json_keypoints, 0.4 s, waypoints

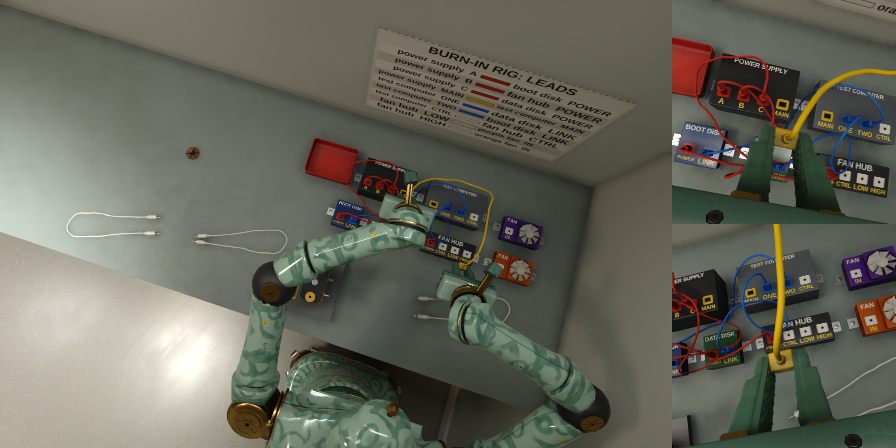R 553 -109 275, 57 0 -82, 0 -100 0, 17. L 673 55 263, 51 0 -86, 0 -100 0, 17. Base. Camera 382 144 1272, 18 5 -98, 31 -95 1
{"right": {"points": [484.2, -108.8, 373.9, 552.5, -90.1, 275.3, 552.5, -126.9, 275.2]}, "left": {"points": [611.6, 54.8, 365.9, 672.6, 36.8, 262.5, 672.6, 73.6, 262.6]}, "base": [0.0, 0.0, 0.000]}

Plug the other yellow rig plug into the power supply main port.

{"right": {"points": [484.1, -108.9, 374.1, 552.4, -98.4, 275.6, 552.4, -118.8, 275.5]}, "left": {"points": [657.3, 54.5, 240.3, 718.8, 44.1, 137.3, 718.8, 64.1, 137.2]}}
